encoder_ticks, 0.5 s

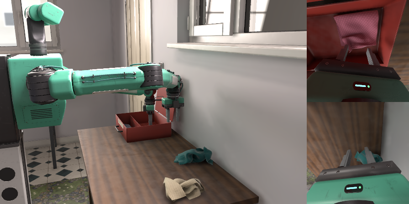R joints 94 12 -105 68 99 -78 -35, 694 -24 181, 0 1 -100, 100 0 0, 43. L joints 64 40 -72 82 71 -87 23, 663 270 82, 0 -2 -100, -29 -96 2, 59. Torso joints 686. Base. Camera 130 -1332 618, 32 92 -23, 94 -33 -2
3113,2182,853,2825,3175,1166,1649,43,2782,2502,1225,2979,2861,1056,2304,59,686,0,0,2048

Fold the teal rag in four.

3105,2215,853,2822,3162,1164,1617,43,2745,2486,1232,2958,2825,1076,2473,59,686,0,0,2048
